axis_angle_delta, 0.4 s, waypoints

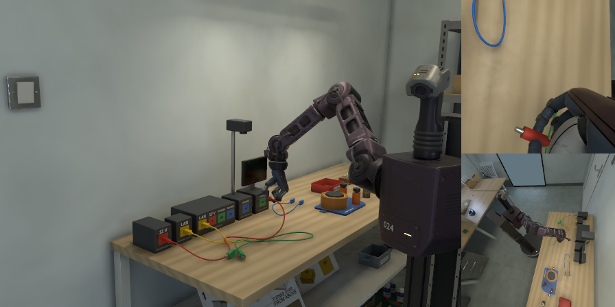R 166 -553 107, 63 -10 -77, -73 26 -63, 1, tips 15 29 90, 18 47 92, 5 38 53, -9 35 47, -18 35 43. Base. Camera 932 765 574, -42 -89 -20, -90 43 1

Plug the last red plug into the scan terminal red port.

position: 11.5 2.0 -1.6; rotation: -0.33 -0.75 0.57 28.4; gripper: 0.0; thumb: 0.2 1.0 -0.5; index: 0.0 -1.1 -0.6; middle: 0.0 0.0 0.0; ring: 0.0 0.0 0.0; little: 0.0 -0.1 0.0
base: 0.0 0.0 0.0
